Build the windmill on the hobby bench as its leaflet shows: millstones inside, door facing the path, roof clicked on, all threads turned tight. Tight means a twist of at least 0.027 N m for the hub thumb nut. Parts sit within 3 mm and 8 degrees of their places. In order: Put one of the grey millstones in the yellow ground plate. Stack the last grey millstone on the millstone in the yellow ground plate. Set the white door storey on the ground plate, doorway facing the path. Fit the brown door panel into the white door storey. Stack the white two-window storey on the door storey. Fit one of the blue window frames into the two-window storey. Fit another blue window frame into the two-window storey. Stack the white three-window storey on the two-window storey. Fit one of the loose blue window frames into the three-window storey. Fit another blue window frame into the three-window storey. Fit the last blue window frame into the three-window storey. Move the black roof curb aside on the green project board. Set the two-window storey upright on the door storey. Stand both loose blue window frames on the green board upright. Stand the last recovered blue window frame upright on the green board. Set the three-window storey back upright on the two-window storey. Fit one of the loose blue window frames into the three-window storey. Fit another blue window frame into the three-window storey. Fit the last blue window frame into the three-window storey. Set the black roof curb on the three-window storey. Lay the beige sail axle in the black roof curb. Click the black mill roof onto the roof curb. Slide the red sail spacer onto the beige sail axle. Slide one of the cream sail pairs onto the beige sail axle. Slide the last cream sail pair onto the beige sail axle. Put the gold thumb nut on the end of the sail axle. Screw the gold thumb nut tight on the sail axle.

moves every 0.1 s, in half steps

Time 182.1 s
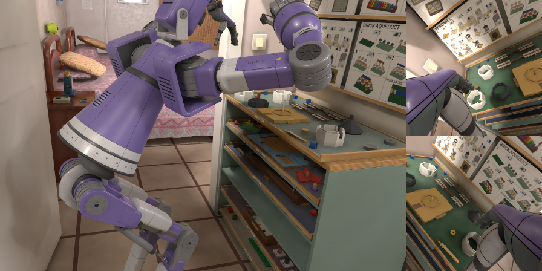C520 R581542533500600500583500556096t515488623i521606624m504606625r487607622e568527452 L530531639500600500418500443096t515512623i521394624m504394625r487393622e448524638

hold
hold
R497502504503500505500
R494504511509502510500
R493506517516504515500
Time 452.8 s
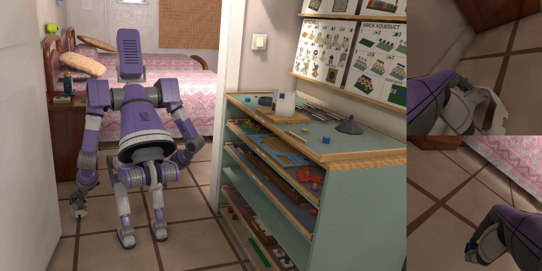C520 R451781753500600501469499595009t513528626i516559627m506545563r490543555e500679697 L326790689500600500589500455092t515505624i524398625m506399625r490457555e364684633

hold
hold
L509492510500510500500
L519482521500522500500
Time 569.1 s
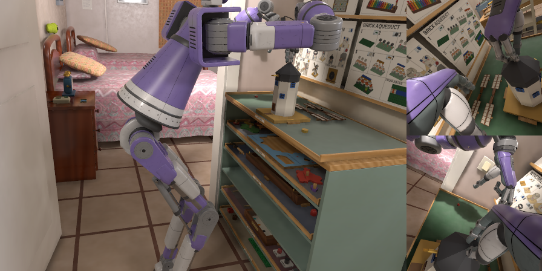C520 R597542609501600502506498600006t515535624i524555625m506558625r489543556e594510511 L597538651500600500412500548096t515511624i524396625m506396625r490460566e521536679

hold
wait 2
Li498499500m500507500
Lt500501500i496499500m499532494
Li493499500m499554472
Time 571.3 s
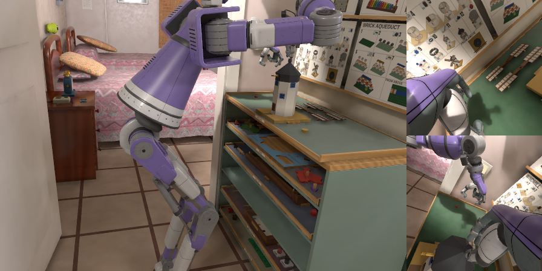C520 R597535609501600502507498600019t515529624i524562625m506563626r489542557e594506512 L589561674500600500401500487030t516484608i516422609m506457574r490460566e498540685

R500450500t500495500r501497507 L475578575502452500500t501490497i502510496
R500450500i500504500r501498506 L476578573500452500500t500497499i500503499m500500499
R500468500r500499505 L476580569500454500500t500501500i500501500m500500499
R500488500r500500503 L479582567502454500500t500500501i500502500m499500500
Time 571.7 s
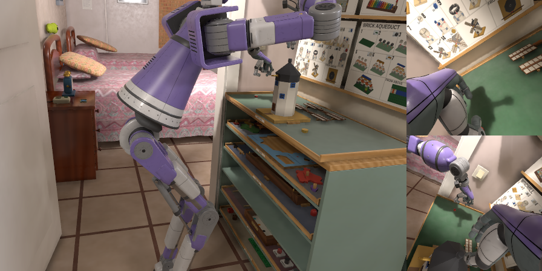C520 R597527609501600502507498600028t515525624i523568625m506568626r490540565e593501513 L584578690500600500411500454022t517479606i517427607m506457574r490460566e489542685

L479588563502452500500t500498500m500500501
L483588554500454500500
L488584537500464500500t500498499i500502500m501500500
L492574521502474500500t501495498i501505498m500500497r500500498
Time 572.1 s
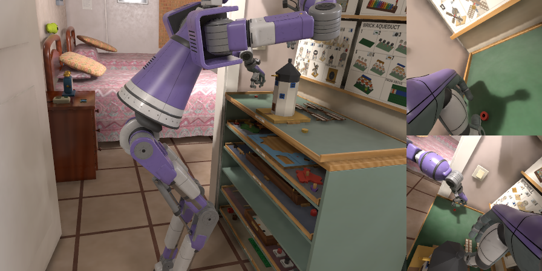C520 R597527609501600502507498600028t515525624i523568625m506568626r490540566e593501513 L581593699500600499427499432018t517477606i517431607m506457575r490460566e488548683

L497546508502486500500t500501500i500501500m500500499r500500501
L500518502t500498500i500503500m500500499r500500499
Lt500501501i500498501m500500502r500500501
hold
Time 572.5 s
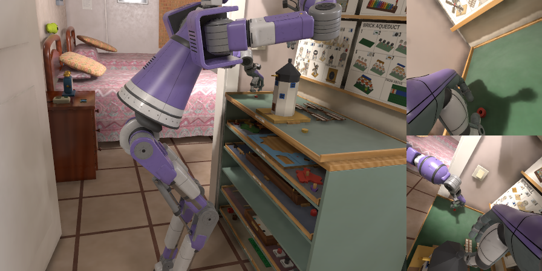C520 R597527609501600502507498600028t515525624i523568625m506568626r490540566e593501513 L581599700500600500431500427015t517475606i517433607m506457574r490460565e488551681

Lr500500501
hold
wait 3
L500516498t500499500i500501500
L500534498t500496499i500503499m500500497r500500498
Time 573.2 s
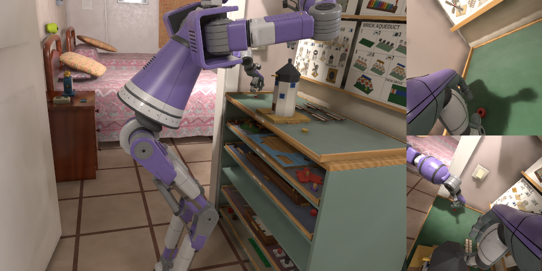C520 R597527609501600502507498600028t515525624i523568625m506568626r490540566e593501513 L581600700500600500431500427016t517475606i517432607m506457575r490460566e488551681

L500542498t500499500i500501500m500500499r499500500
L500534500m500500501r500500501
L498520500m500500502r500500501
hold
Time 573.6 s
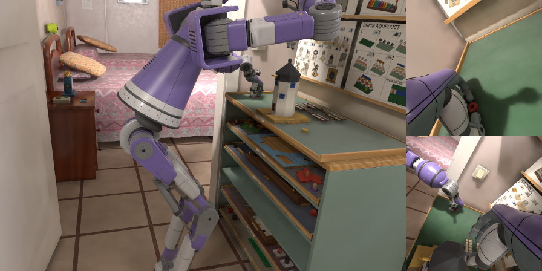C520 R597527609501600502507498600028t515525624i523568625m506568626r490540566e593501513 L581607700500600500431500428014t517474606i517433607m506457574r490460566e488554680

L500500500
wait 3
L500502502
hold
hold
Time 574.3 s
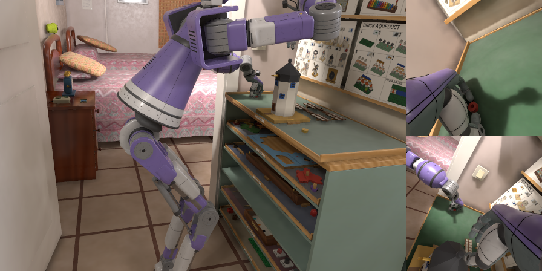C520 R597527609501600502507498600028t515525624i523568625m506568626r490540566e593501513 L581607700500600500431500427014t517474606i518433607m506457575r490460566e488554680

L500500500498498500500
Li499499501
L500500500500500500500
Lt500497500i500502501
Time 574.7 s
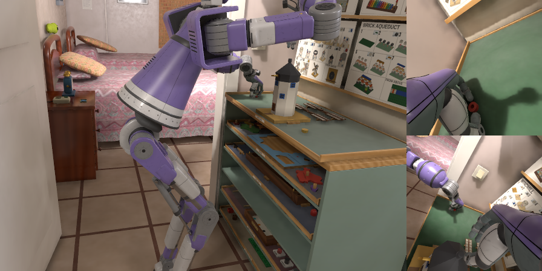C520 R597527609501600502507498600028t515525624i523568625m506568626r490540566e593501513 L581607700500600500432500427014t517474606i517432608m506457575r490460566e488554680

Lt500495500i500505500
L500502500i501505500
Li501505500
Lt500498500i500505500
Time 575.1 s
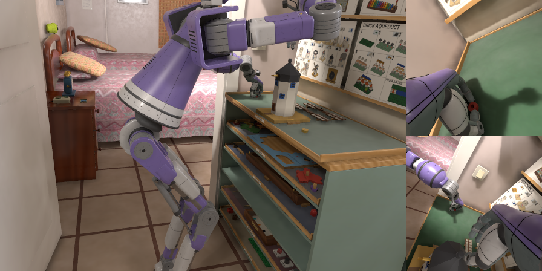C520 R597527609501600502507498600028t515525624i523568625m506568626r490540566e593501513 L581607700500600500431500427007t517469606i518438608m506457575r490460566e488554680

Li500505500
Li499500500
Lt500500499i500501499m500500499r500500499
L500498498500500498500t501498498i501502498m500500497r500500497
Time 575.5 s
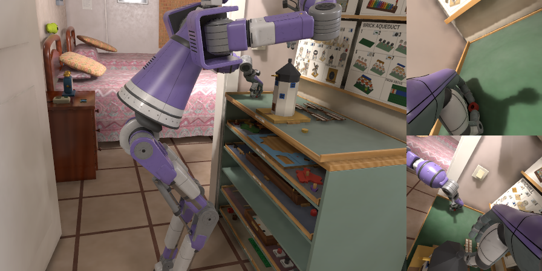C520 R597527609501600502507498600028t515525624i523568625m506568626r490540566e593501513 L581607700500600500431500427006t517469606i518439607m506457574r490460566e488554680

L501480496501500494500
L500458488504500487500t501497499i501504499m500500497r500500497
L498446461511500471500m500500497r500500497e456474511
L497446431513500456500m500500497e443482503
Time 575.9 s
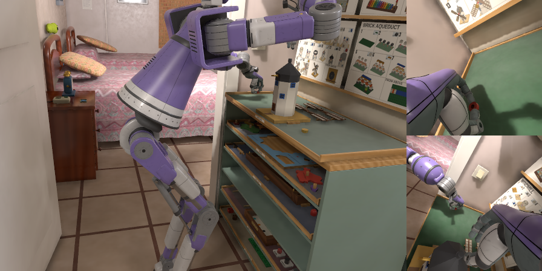C520 R597527609501600502507498600028t515525624i523568625m506568626r490540566e593501513 L581599695515599505433514427004t518468606i519440608m506456570r490460562e483551681

L498454404514502450500i500504499m500500497r500500497e443504491
L498462392514504450500m500500497r500499497
L496468390514502452500
L494470390514502454500m500500497
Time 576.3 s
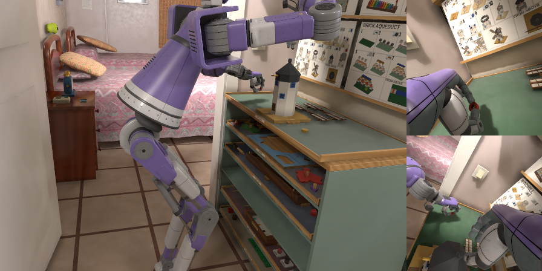C520 R597527609501600502507498600028t515525624i523568625m506568626r490540566e593501513 L582590673548586514442544432004t518468606i518440608m507456567r490459558e473556677

L494472390513500456500m500499498r500499499e475582433
L492474391511500457500e480582426
L490474391511500459500e481578418
L488474391511500459500e482574410
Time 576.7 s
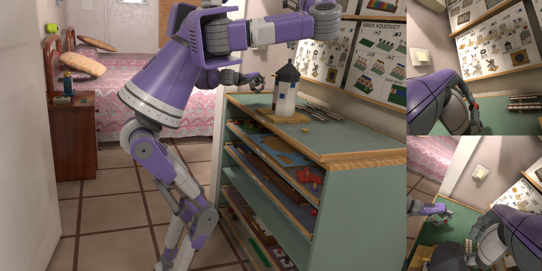C520 R597527609501600502507498600028t515525624i523568625m506568626r490540566e593501513 L580583651571567520458564436005t518468606i518440608m507456565r490458558e468572662

L488470391513500460500e487564409
L486470390512500462500e492556412
L485466392510500463500e498546416
L485464394510500463500e503538423
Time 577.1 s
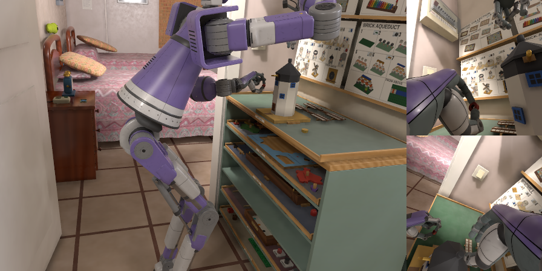C520 R597527609501600502507498600028t515525624i523568625m506568626r490540566e593501513 L577576629586544525477578441005t518468606i518440608m507456565r490458558e466584644

L485458396510500463500e509532431
L482454398510500463500e517530434
L486448402512500462500t499498499i501505498m500500499
L490446413513500460500
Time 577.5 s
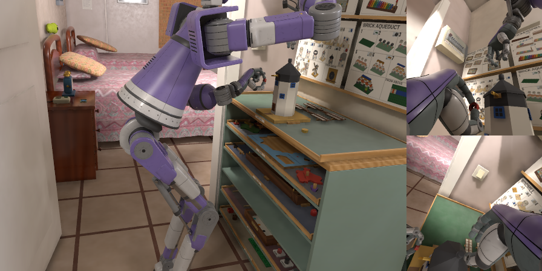C520 R597527609501600502507498600028t515525624i523568625m506568626r490540566e593501513 L574565609594518528500585448005t518468606i518440608m507456565r490458558e469590630

L506456440512500463500
L519474471509502471500
L518488491505502483500
L509496497
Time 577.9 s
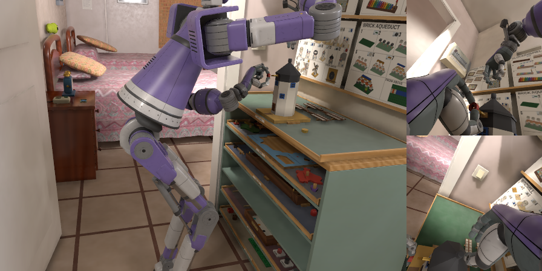C520 R597527609501600502507498600028t515525624i523568625m506568626r490540566e593501513 L577559604596500528514587452005t517468606i518440608m507456564r490458558e477593626

hold
hold
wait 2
L500502500
hold
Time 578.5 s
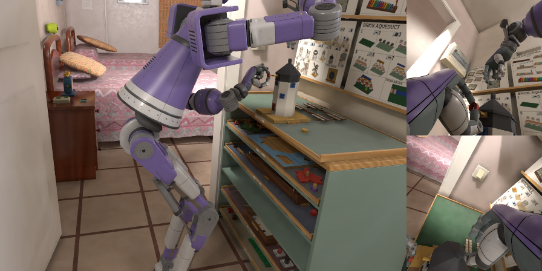C520 R597527609501600502507498600028t515525624i523568625m506568626r490540566e593501513 L577559603596500528514587452005t517468606i518440608m507456564r490458558e477593626

hold
hold
L508500503500498498500
L515500507
L515500507500498498500
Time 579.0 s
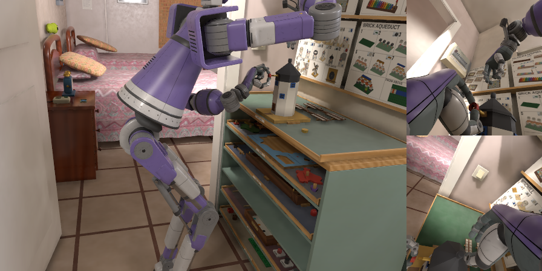C520 R597527609501600502507498600028t515525624i523568625m506568626r490540566e593501513 L578559604596499529515587452005t517468606i518440608m507456564r490458558e479593626

L510500504
L508500501
L508500501
hold
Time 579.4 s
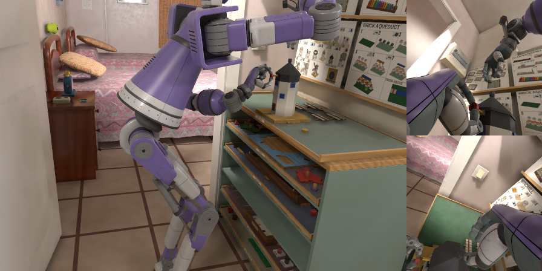C520 R597527609501600502507498600028t515525624i523568625m506568626r490540566e593501513 L580559605596499529516587452005t517468606i518440608m507456564r490458558e480593626

hold
hold
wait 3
L500498500
hold
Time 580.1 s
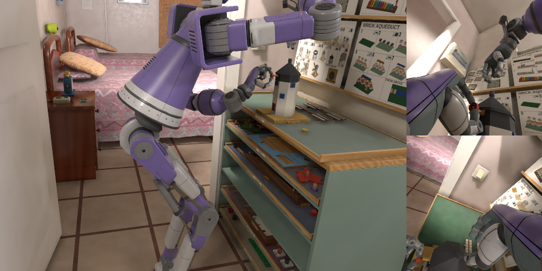C520 R597527609501600502507498600028t515525624i523568625m506568626r490540566e593501513 L580559605596499529516587452005t517468606i518440608m507456564r490458558e481593626

hold
hold
L500500500500498500500
L502498500500496502500
L504498501i501505496
